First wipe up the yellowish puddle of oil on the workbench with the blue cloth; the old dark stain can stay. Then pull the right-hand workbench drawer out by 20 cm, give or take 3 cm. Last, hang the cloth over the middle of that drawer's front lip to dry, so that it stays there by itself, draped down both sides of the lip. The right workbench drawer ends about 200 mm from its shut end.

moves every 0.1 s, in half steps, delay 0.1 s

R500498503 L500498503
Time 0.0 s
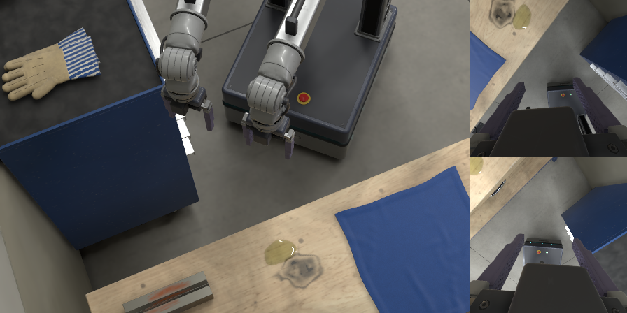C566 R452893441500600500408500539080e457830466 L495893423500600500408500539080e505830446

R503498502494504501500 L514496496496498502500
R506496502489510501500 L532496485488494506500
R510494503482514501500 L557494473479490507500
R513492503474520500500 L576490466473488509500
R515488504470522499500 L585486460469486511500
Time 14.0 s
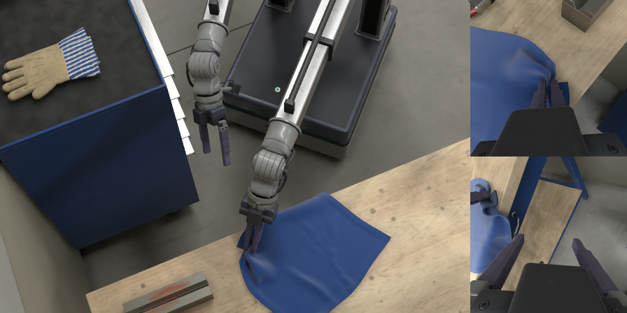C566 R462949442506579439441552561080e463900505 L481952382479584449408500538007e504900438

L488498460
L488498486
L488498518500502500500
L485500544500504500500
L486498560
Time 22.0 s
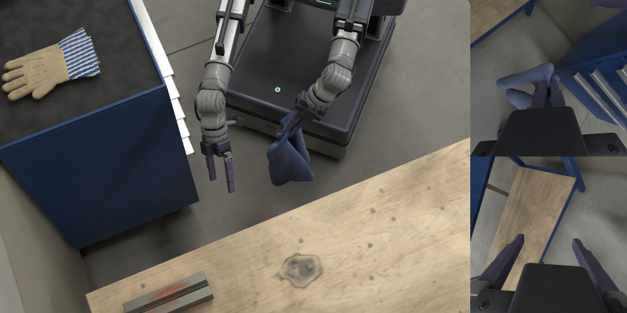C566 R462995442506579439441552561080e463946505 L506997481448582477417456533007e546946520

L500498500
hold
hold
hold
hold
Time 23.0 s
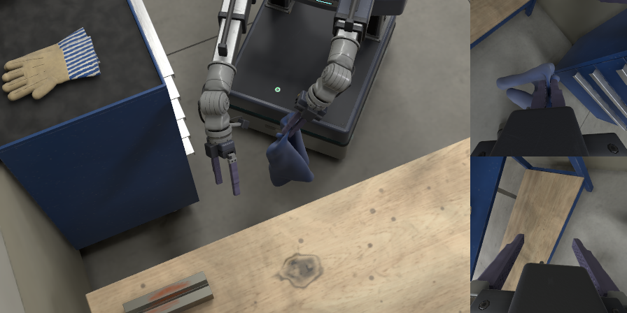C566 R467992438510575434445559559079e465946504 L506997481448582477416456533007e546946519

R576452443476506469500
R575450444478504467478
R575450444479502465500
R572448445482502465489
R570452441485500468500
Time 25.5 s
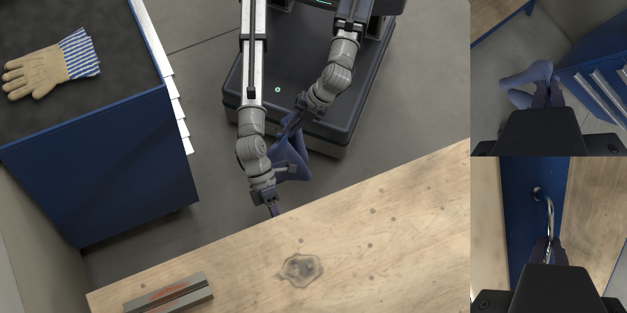C566 R503982400531558424479582554011e484946472 L506997481448582477416456533007e546946519

hold
R494498518
R486498537
R473498563
R466498582
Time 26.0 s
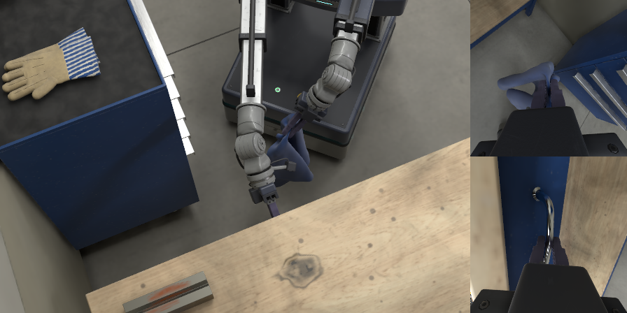C566 R502982402531557424479582553011e484946474 L507997480448582477416456533007e546946519

R462498593 L499496504
R464498584
R465498580
R468498576
R468498576
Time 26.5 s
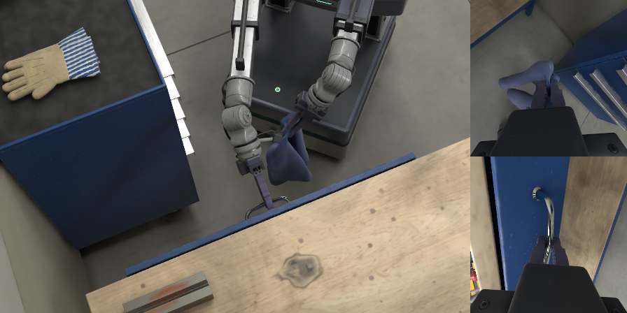C566 R493982423531558424479582554012e477946493 L507997481448582477416456533007e546946519

R468498576
R468498576
R467498574
R471498566
R477498551
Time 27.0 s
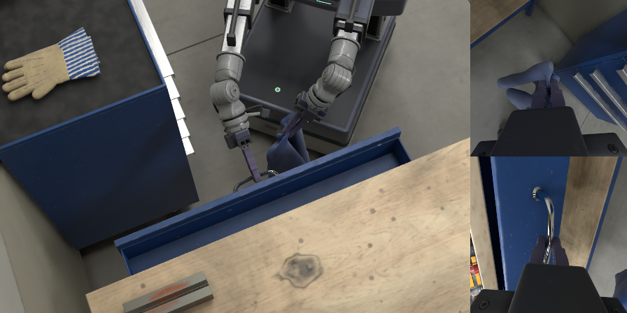C566 R486982441531558424479582554012e471946512 L507997481448582477416456533007e546946519

R486498530
hold
hold
hold
hold
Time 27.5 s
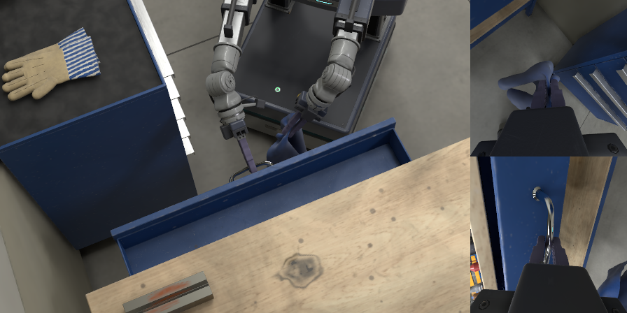C566 R484982446531558425479582554012e469946518 L507997481448582477416456533007e546946519

hold
hold
hold
hold
hold
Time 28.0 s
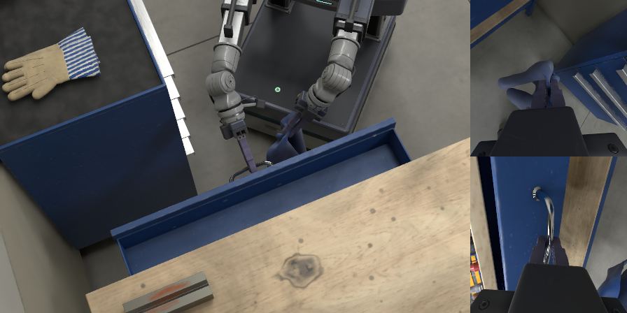C566 R484982446531558425479582554012e469946518 L507997481448582477416456533007e546946519

hold
R499498502499500502526
hold
hold
hold
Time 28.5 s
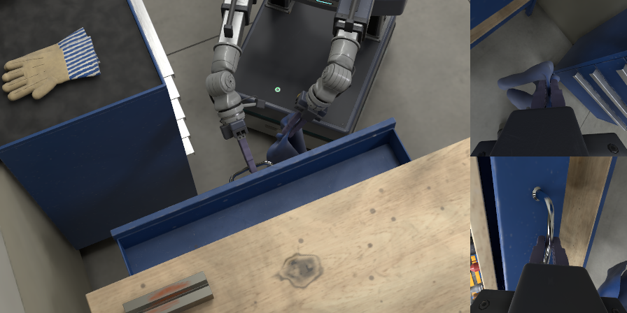C566 R484982446531558425479582554012e469946518 L507997481448582477416456533007e546946519

hold
hold
hold
hold
R499496502
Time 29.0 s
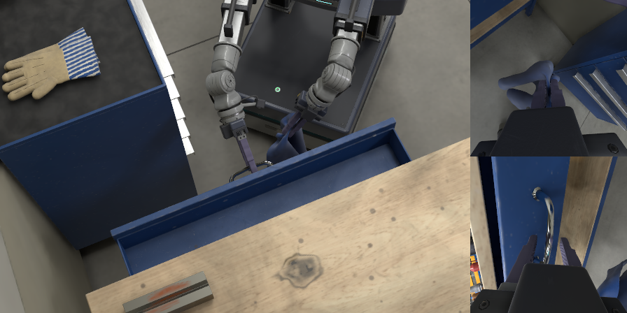C566 R484982446531558424478582553038e469946518 L507997481448582477416456533007e546946519

R494488513494500498500
R488478528488500496503
R480474545485500496500
R471480556488502499513
R464506565501504508500
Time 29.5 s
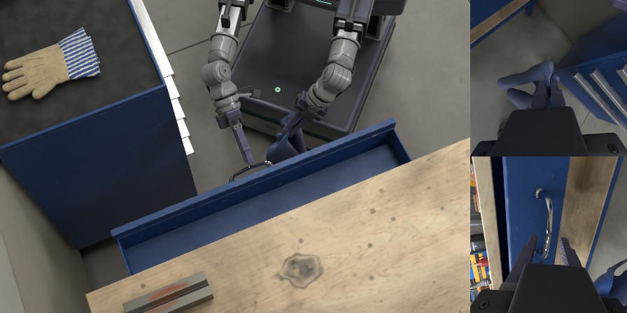C566 R481978453532551420480586547040e467946526 L507997481448582477416456533007e546946519

R460536570515506517517
R458552569524508521500
R458556569528508522514
R457556571529506521500
R458552569531506519510
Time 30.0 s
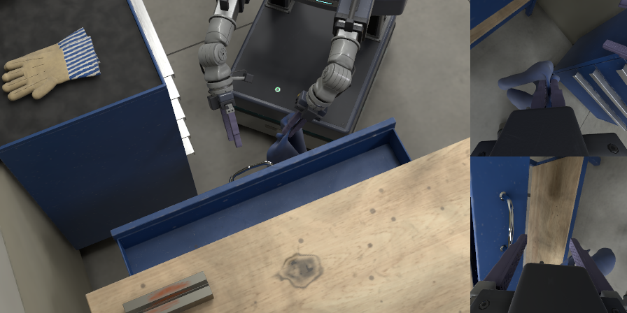C566 R471988471519568429471573562073e466946539 L507997481448582477416456533007e546946519

R463544560526504515500
R473532547521504512500
R485518526512502507500
R495508509
R499502502
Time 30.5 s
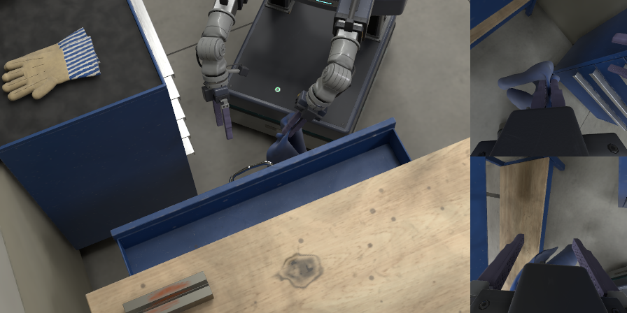C566 R464996483509581442466557574080e465946544 L507997481448582477416456533007e546946519

hold
hold
R500498500 L500496500
R500490500e500492500 L500488500e502492501
R500478500e500480500 L500478500e502480501
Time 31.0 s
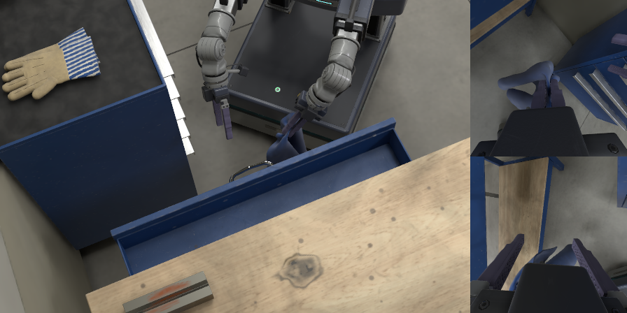C566 R464996483509581442466557574080e465946544 L507997481448582477417456533007e546946519

R500466500e500468500 L499466502e502468501
R500456500e500460500 L499456502e502460501
R500448500e500454503 L500446500e503454502
R500440500e499454507 L500438500e508454503
R500442500e501454506 L500440500500500500500e506454505
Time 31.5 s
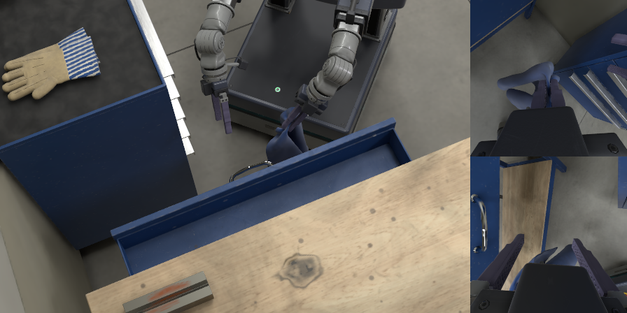C566 R464986483509580441466558574080e465937544 L506987481447582477417456534007e546937520

R502442501e499454504 L500442500e505454504
R500446500e502454501 L500444500e502454501
R500444500e500454503 L499444502e502454501
R500444500e500454500 L499444502e502454501
R500444500e500454500 L500444500e502454501
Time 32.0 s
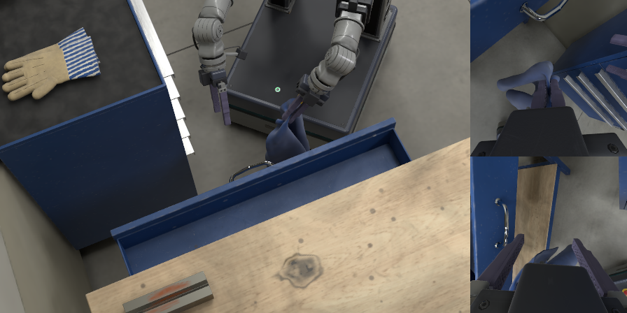C566 R464973483509580440466559573080e465925545 L506974481446581476417455534007e547925520

R500446500e500454500 L500446500e500454500
R500448500e500454500 L500446500e500454500
R500446500e500454500 L499444502e502454501
R500444500e500454503 L500442500e503454502
R500444500e500454503 L500444500e502454501
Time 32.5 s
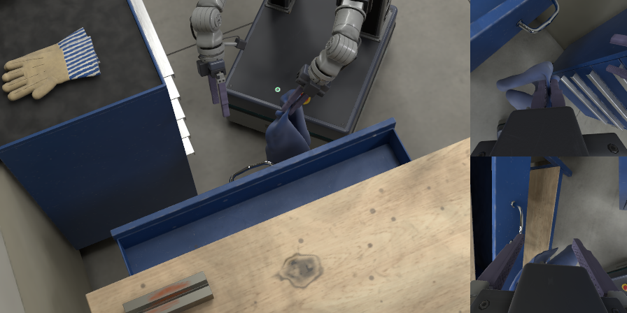C566 R464961483509580440466559573080e465912545 L506961481446581476417455534007e547912520

R500446500e500454503 L500444500e500454500
R500446500e500454500 L499446502e500454500
R500446500e500454500 L500446500e500454500
R499448502e500454500 L500448500e500454500
R499454502e501454496 L500454500e497454498
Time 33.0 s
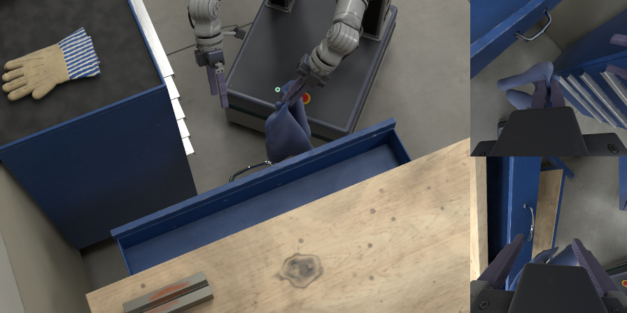C566 R464948483509580440466559573080e465900545 L506949481446581476417455534007e547900520

R500466500e502462494 L499464502e497462498
R500478500e501478496 L500478500e498478499
R500492500
hold
hold
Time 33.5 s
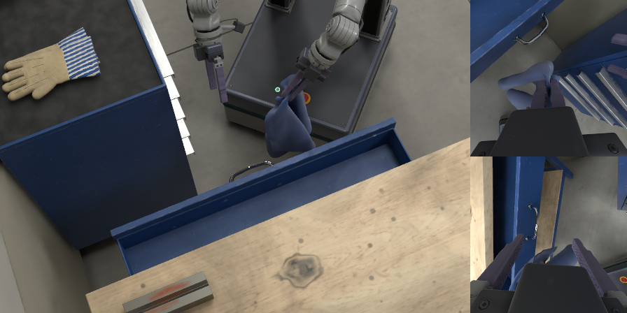C566 R464942483509581442466557574080e465892544 L506943481448582477417456533007e546892519

hold
hold
hold
hold
hold
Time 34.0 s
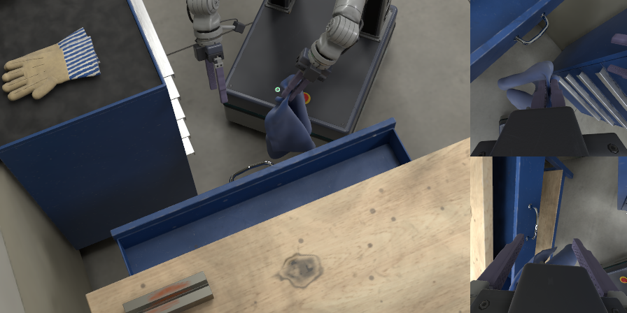C566 R464942483509581442466557574080e465892544 L507943481448582477417456533007e546892519

L477496487494496498500
L451494472488490496500
L427492457482486494500
L415490446479482491500
L417488431476480489500
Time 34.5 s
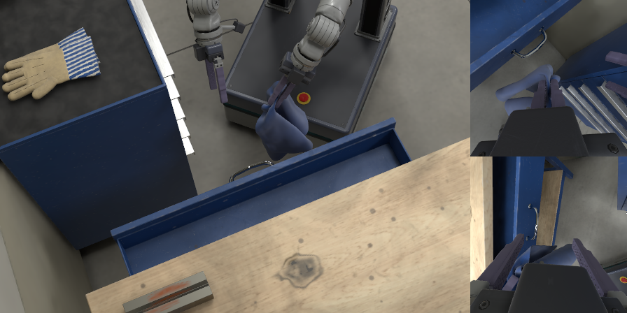C566 R464942483509581442466557574080e465892544 L495942474453581465413462531007e538892519

L430486421476478486500
L459484414477480487500
L485482412480484489500
L509482411483486489500
L523482413483486489500
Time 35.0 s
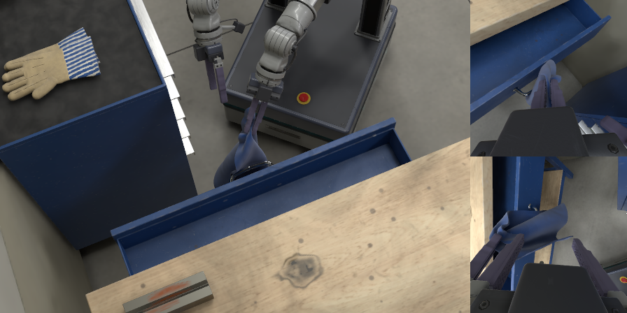C566 R464942483509581442466557574080e465892544 L483939453469576443405477522007e517892511

L531482415485488490500
L533482416486488489500
L536482416486488489500
L533480416487488487500
L534480415486488486500
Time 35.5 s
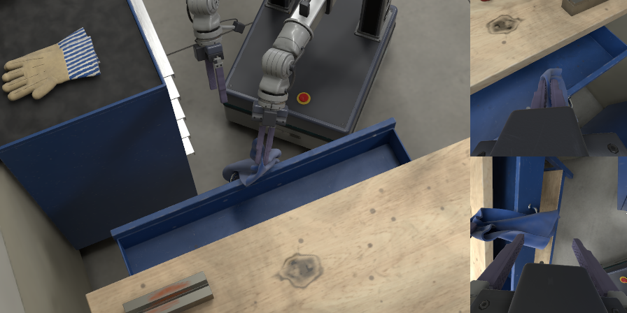C566 R464942483509581442466557574080e465892544 L491935430483570430402489513007e514892497

L533484419488486486500
L524502440503490487500
L514522466516492490500
L506536489525496494500
L498540506530498498500
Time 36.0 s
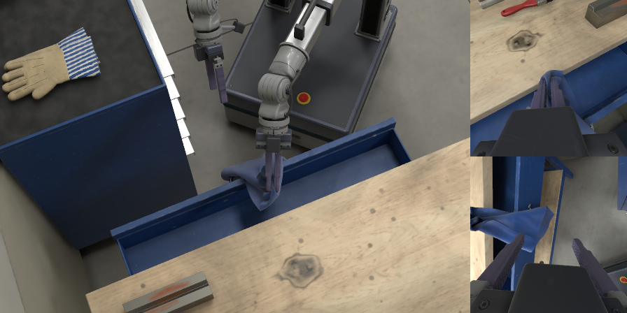C566 R464942483509581442466557574080e465892544 L497937415496572431400500505007e511892482

L495540516532500498500
L494538518532500498500
L494536518534500499500
L492532517533500500500
L493524515528500500500
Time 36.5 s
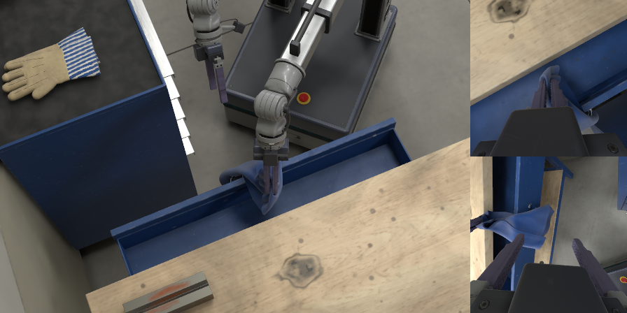C566 R464942483509581442466557574080e465892544 L495947418498589454400500505007e508892471

L496516512521500499500
L497508508511500499500
L499502504506500499500
hold
hold
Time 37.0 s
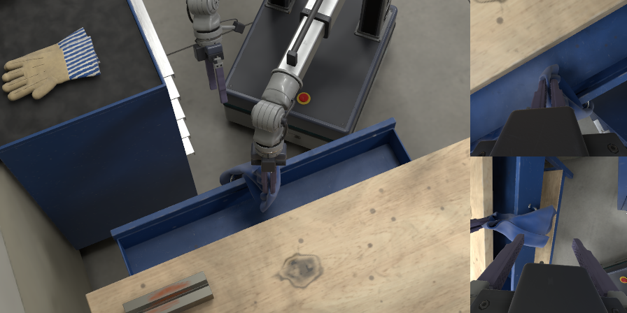C566 R464942483509581442466557574080e465892544 L494951421498594466400500505007e506892465

hold
hold
hold
hold
hold
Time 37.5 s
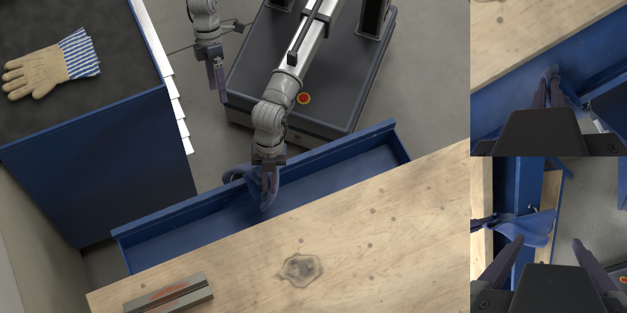C566 R464942483509581442466557574080e465892544 L494951420498594466400500505007e506892465

hold
hold
hold
hold
hold
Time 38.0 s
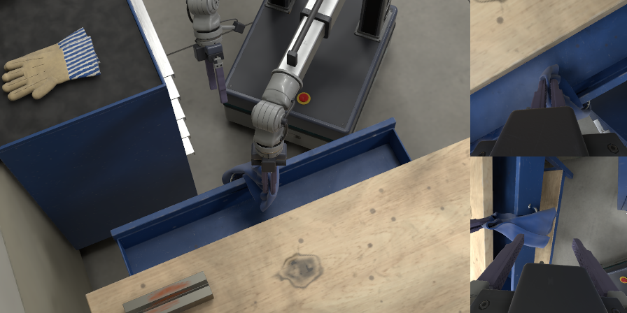C566 R464942483509581442466557574080e465892544 L494951420498594466400500505007e506892465

hold
hold
hold
hold
hold
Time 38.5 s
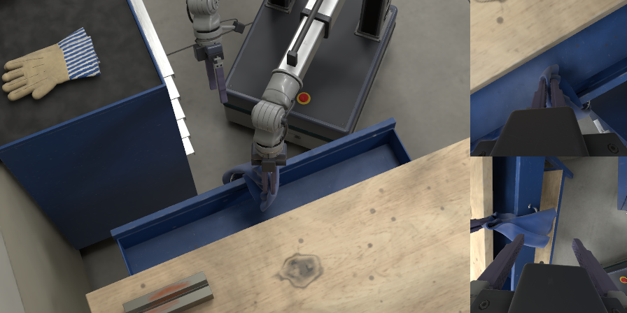C566 R464942483509581442466557574080e465892544 L494951420498594466400500505007e506892465

hold
hold
hold
hold
L501496498498500499500
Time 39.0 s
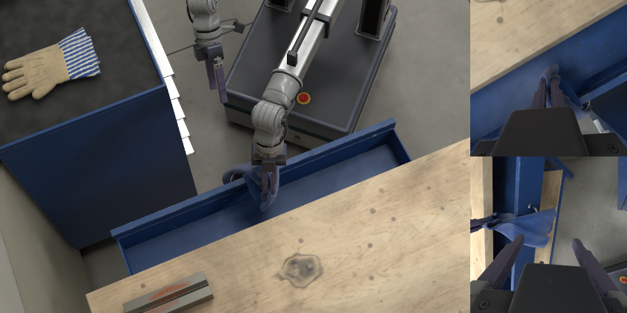C566 R464942483509581442466557574080e465892544 L494951420498594466400500505007e506892465

L506492489493500499500
L509486479486500502500
L514478470479500501500
L517472462474500500500
L518466461472500500500
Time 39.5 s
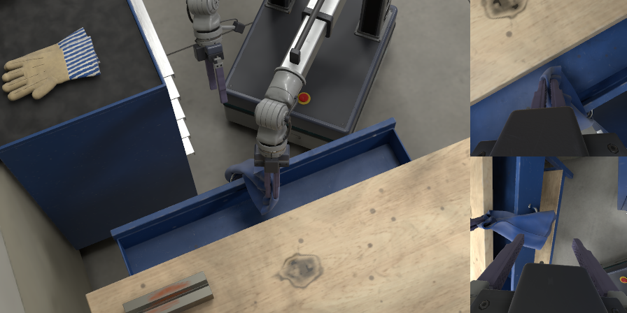C566 R464942483509581442466557574080e465892544 L496948415498589455400500505007e508892466

L517464460470500502500
L517460460469500501500
L516460464473500499500
L509476482484500500500
L500496500497500500500
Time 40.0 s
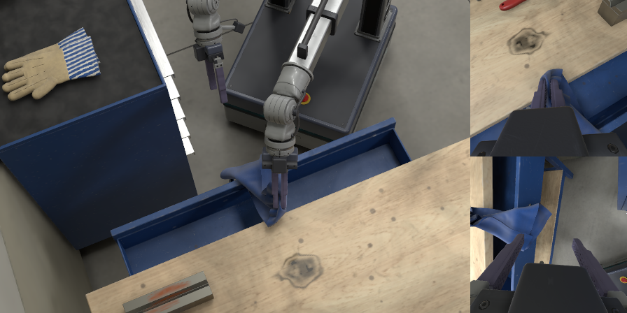C566 R464942483509581442466557574080e465892544 L500939405497576435400500505007e512892469

L492514519513500500500
L486528534522500497500
L482534542527500498500
L481532544528500500500
L482530545530500501500
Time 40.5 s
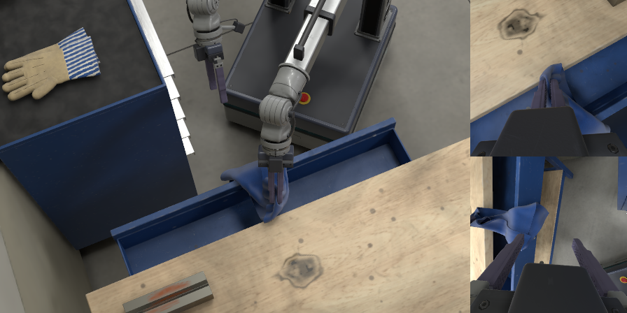C566 R464942483509581442466557574080e465892544 L498945412498585447400500505007e510892468

L482526542528500500500
L486520534524500499500
L489514527520500498500
L494508518513500500500
hold
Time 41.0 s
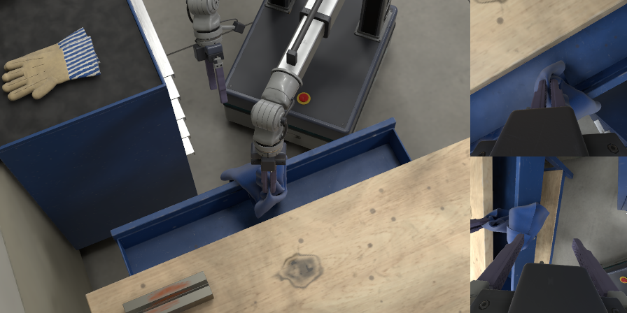C566 R464942483509581442466557574080e465892544 L494951421499594466400500505007e506892465

L502498501
hold
hold
hold
hold
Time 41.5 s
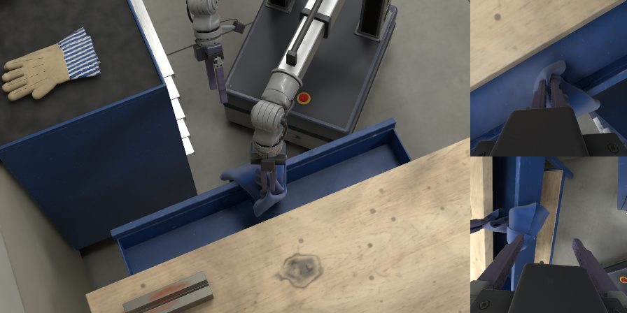C566 R464942483509581442466557574080e465892544 L494951422498594467400500505007e506892465

hold
hold
hold
L498492506493504499500
L497484510482508501500
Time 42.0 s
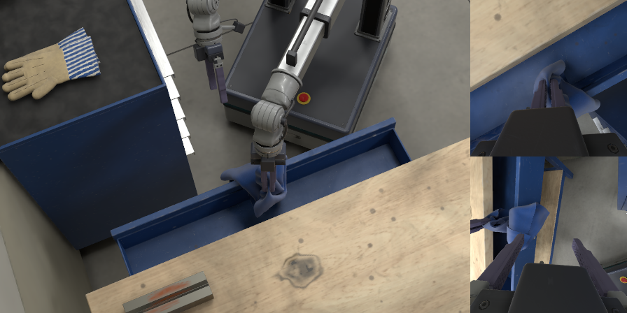C566 R464942483509581442466557574080e465892544 L494951421498594467400500505007e506892465

L495474516473512502500
L492466519468516502500
L491458521465518503500
L493454522465518506500
L493450522465518508500
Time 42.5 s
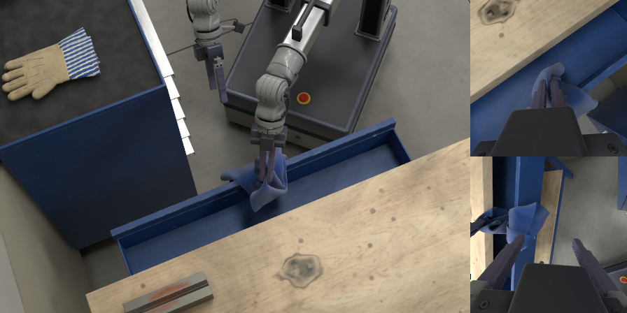C566 R464942483509581442466557574080e465892544 L492943426490582444402500518007e509892481

L490446523465518508500
L488444528465518508500
L487442536467518510500
L484440546469520511500
L481438556469522511500
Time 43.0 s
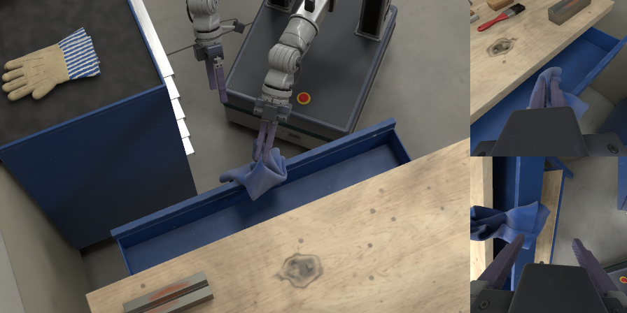C566 R464942483509581442466557574080e465892544 L489930433473561425406500533007e517892500

L478436567469522514500
L475434574470522515500
L474438581473524515500
L474448581479522511500
L478488567496514502500
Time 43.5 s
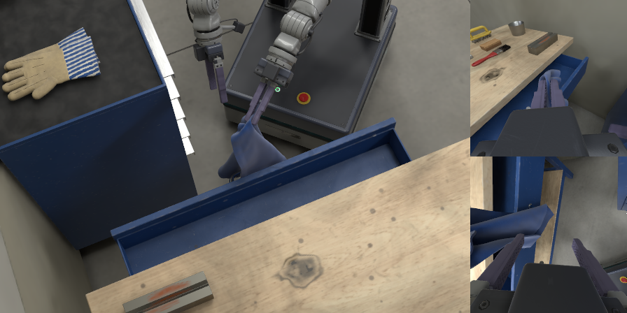C566 R464942483509581442466557574080e465892544 L484915452452537420414500552007e526892522

L484532546515506491500
L490560525528500484500
L497570513532494482500
L501570506533492480500
L506566499533490480500
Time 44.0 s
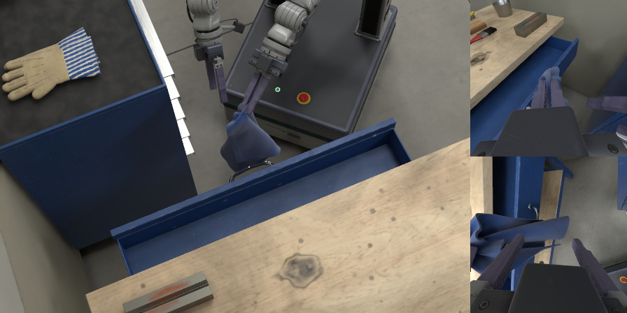C566 R464942483509581442466557574080e465892544 L481925461455554428415500553007e524892527

L513554474528484484500
L518538448523478487500
L521520425512474494500
L524504415504474498500
L525494410497474500500
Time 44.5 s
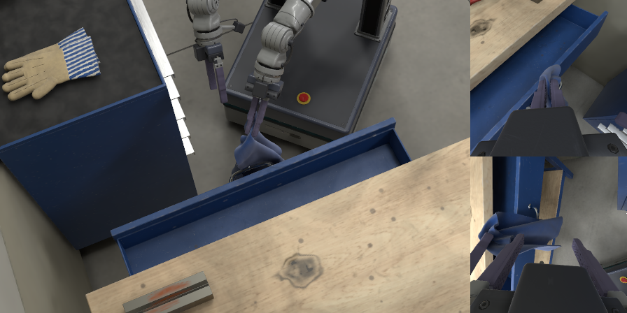C566 R464942483509581442466557574080e465892544 L485936449473570434407500537007e515892514

L525492410497474500500
L524492415497476500500
L522492423497478500500
L521492435497482500500
L516494444497484500500
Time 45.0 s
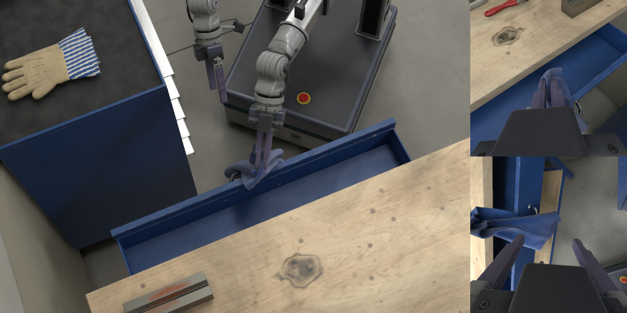C566 R464942483509581442466557574080e465892544 L490935427488569428401500517007e511892496

L515494448497486500500
L516494451498486499500
L515496458498488499500
L511496470498492499500
L507496485
